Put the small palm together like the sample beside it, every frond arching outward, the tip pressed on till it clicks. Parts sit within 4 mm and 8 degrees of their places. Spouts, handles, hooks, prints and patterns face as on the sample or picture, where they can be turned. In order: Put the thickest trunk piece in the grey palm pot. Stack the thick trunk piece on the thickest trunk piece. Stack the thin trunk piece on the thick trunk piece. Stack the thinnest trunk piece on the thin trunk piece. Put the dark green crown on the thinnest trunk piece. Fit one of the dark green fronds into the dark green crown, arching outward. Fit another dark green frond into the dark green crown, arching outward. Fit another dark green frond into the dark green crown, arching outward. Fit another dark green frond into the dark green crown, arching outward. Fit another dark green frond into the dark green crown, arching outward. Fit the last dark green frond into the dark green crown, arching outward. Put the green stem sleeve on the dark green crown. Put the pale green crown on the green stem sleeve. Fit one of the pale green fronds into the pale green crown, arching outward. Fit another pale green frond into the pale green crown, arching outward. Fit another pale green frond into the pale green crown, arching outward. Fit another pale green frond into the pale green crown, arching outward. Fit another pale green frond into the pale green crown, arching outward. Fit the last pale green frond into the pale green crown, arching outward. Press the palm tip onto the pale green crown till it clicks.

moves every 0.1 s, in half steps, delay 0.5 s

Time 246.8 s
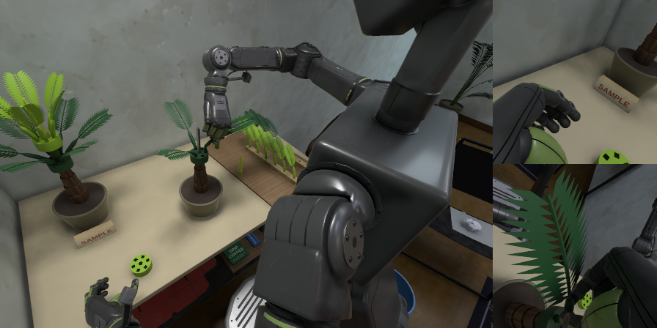C541 R485607400471595506540518410001t515535624i516556626m507545562r490543556l478542551e554559447 L435664313496558581600500505058t515489624i521417626m504417625r487416622l472415609e509605226

R500512500498504499500t502521492i504479490
R500516500t502522491i504478490e502504501
R502516501e502504501
R502516501t502522492e502506501
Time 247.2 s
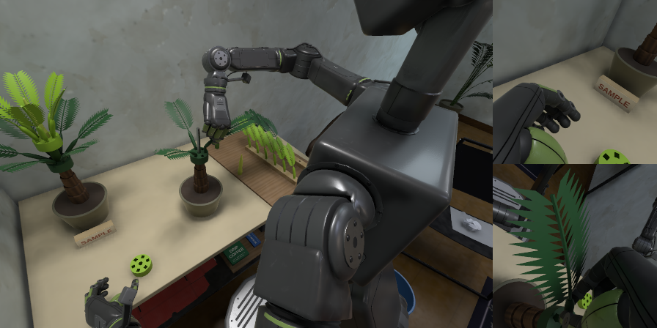C541 R485607399471595506540518410001t516535624i516556626m507545562r490543556l478542551e553560447 L435665313496558581600500505058t515489624i521417626m504417625r487416622l472415609e509605226

R500514500e498506499
R499510502
R497508501
hold
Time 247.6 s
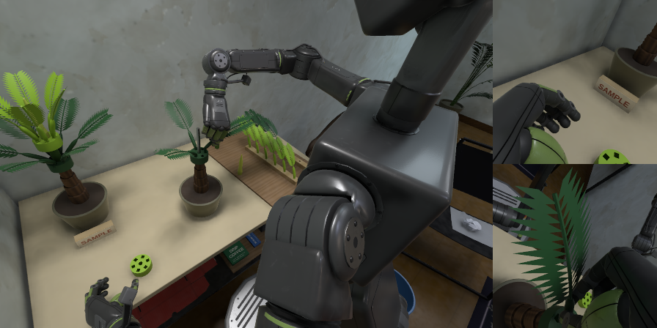C541 R485609399471596505539517409000t516535624i517556625m507545563r490543556l478542551e553560447 L435664313496558581600500505058t515489624i521417626m504417625r487416622l472415609e509605226

hold
R502504501
R504500502
hold
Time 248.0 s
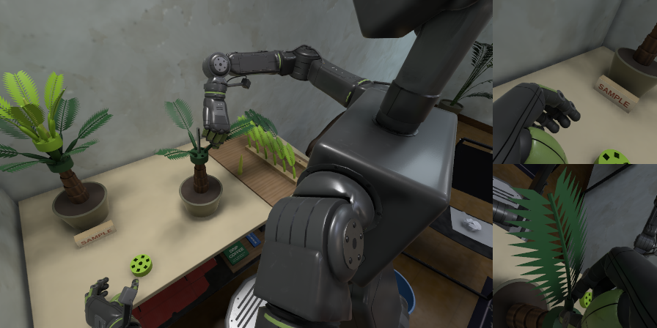C541 R485611399471596506539517409000t516535624i518556625m507545563r490543556l478542551e553561447 L435664313496558581600500505058t515489624i521417626m504417625r487416622l472415609e509606226

hold
hold
R504498502
hold
hold
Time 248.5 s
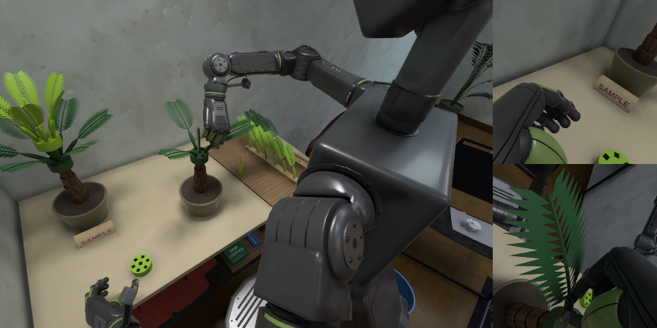C541 R485611399471596506539517409000t516535624i518556625m507545563r490543556l478542551e554561447 L435665313496558581600500505058t515489624i521417626m504417625r487416622l472415609e509606226

hold
Rt501513496i501486495
R503500499t500502499i500498499
Rt500498500i500502500
Rt500496500i500504500
Rt500493500i500509500m500500502r500499501l500499501
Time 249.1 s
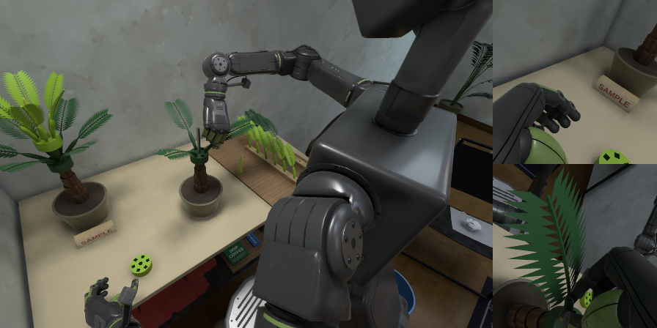C541 R485611399471596505539517409000t516535624i518556626m507545563r490543556l478542551e554561447 L435665313496558581600500505058t515489624i521417626m504417625r487416622l472415609e509606226

Rt500492500i499509499m500501504r500499502l500500503
Rt499496500i498506500m500499506r500500505l500499504
Rm500500506r500499504l501497504
Rm500499505r500499507l501498505
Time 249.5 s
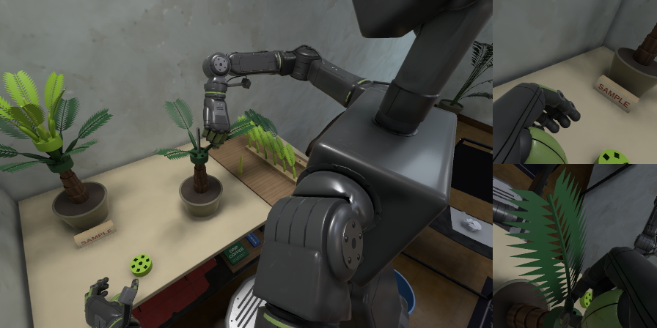C541 R485611399471596506539517409003t516533624i517558626m507545563r490543556l478542551e554561447 L435664313496558581600500505058t515489624i521417626m504417625r487416622l472415609e509606226

Rm500500502l500500503
R504492500m500500502r500499505l500501503
R509480500m500500502r500500502l501500502
R513470499l501500501
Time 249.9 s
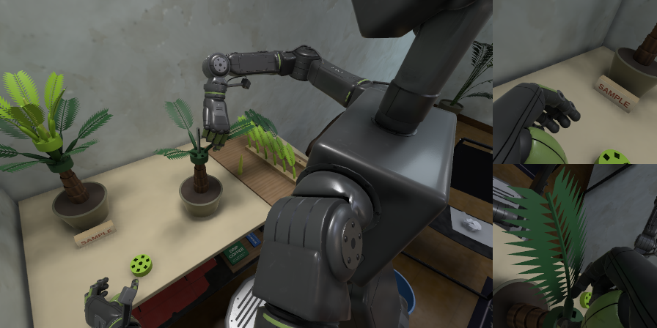C541 R485611399471596505539517409014t515526624i516567625m507545568r490542559l478541554e554561447 L435665313496558581600500505058t515489624i521417626m504417625r487416622l472415609e509606226

R514466497l501499501
R514462502500504500500m499500501
R515456515500510500500
R516454533500520500500m500499501
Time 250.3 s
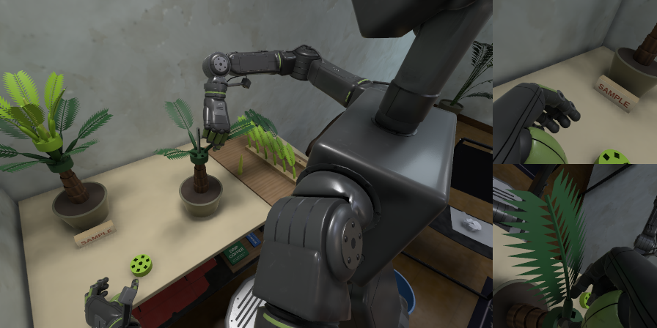C541 R485610399471596505539517409014t515527624i515567626m507544571r490540565l478540558e554561447 L435665313496558581600500505058t515489624i521417626m504417625r487416622l472415609e509606226

R516458553500532500500e547474518
R519468567499544502500
R523478567499552502500
R525486559500554500500
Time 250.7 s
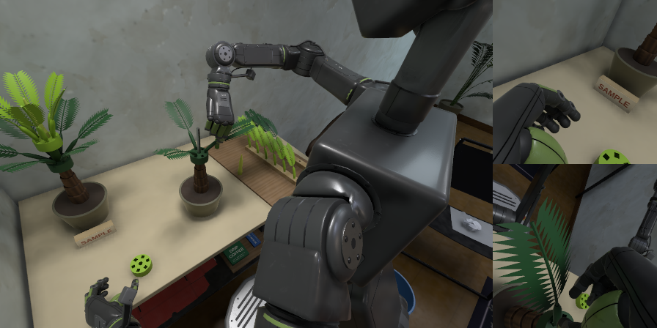C541 R488603400471596506537517409013t515527624i515567626m506544573r490540566l479539560e556558448 L435665313496558581600500505058t515489624i521417626m504417625r487416622l472415609e509606226

R524492554502554501500
R525496552502554501500e560490513
R531500550502554501500e563488510
R533502549502556501500
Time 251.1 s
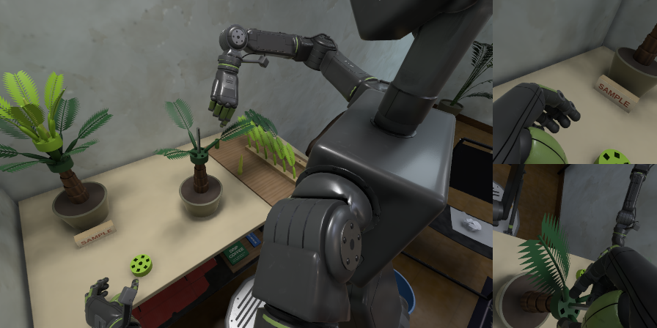C541 R491595412473595514510517402013t515527624i515567626m507543574r490540566l479539560e566553452 L435665313496558581600500505058t515489624i521417626m504417625r487416622l472415609e509606226

R534508547500554500500
R534508547502554501500
R535512546502556501500
R536514544502556501500
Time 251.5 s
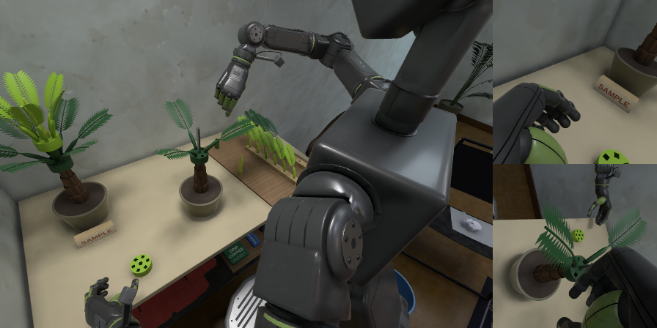C541 R496594424481595524470517406013t515527624i515567626m507543574r490540566l479539560e579552455 L435664313496558581600500505058t515489624i521417626m504417625r487416622l472415609e508606226

R536516542503554499500e545500498
R536518542501554498500e543498497
R536520542500554500500
R536522542502554501500
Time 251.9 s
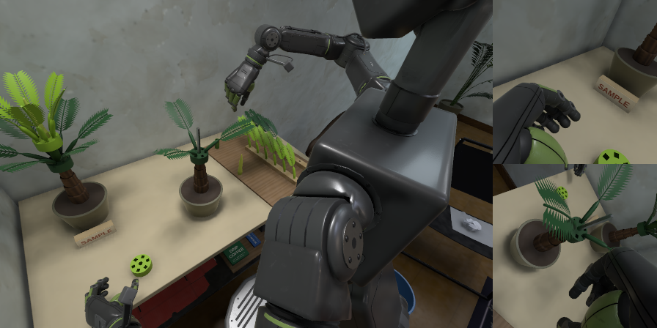C541 R504596435492595530434518427013t515527624i515567626m507543574r490540566l479539560e593551457 L435664313496558581600500505058t515489624i521417626m504417625r487416622l472415609e509606226

R537526540503556499500
R536526537503556499500
R535526539501556498500
R535528539501554498500
